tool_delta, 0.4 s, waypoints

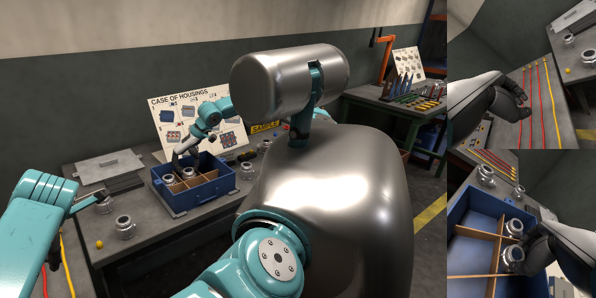R -133 535 858, 9 100 1, -99 9 -8, 34, tips 14 20 124, 21 70 126, 4 68 125. L -333 429 361, 0 100 0, 90 0 -44, 15, tips 15 -31 124, 21 -62 125, 4 -62 125. Base. Camera 1463, 0 47 88, 100 0 0

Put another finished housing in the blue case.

R500501498500500500506t500496500i500503500m500503500 L500500500500500500501t500500500i500501500m500501500 B500500500
